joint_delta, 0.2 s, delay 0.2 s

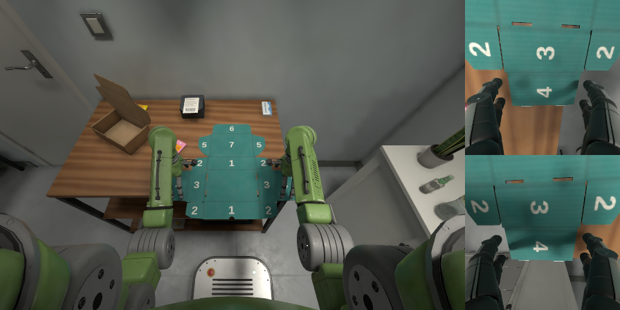R joints 2 -27 84 39 44 -125 41, 455 -213 838, -7 0 -100, 100 1 -7, 126, tips 18 -74 147, 18 73 147, -18 74 147, -18 -74 146. L joints 3 -12 46 76 62 -151 59, 453 220 837, -7 0 -100, -100 0 7, 126, tips 18 74 147, 18 -73 147, -18 -73 147, -18 74 147. Torso joints 715. Base. Head 0 56. Camera 103 0 1549, 56 0 -83, 0 -100 0

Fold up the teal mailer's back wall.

R500501500499500500500500t500500500i500501499r500500500 L500503498499498502499500t500500500i500500500m500500500 B500500500 E500500
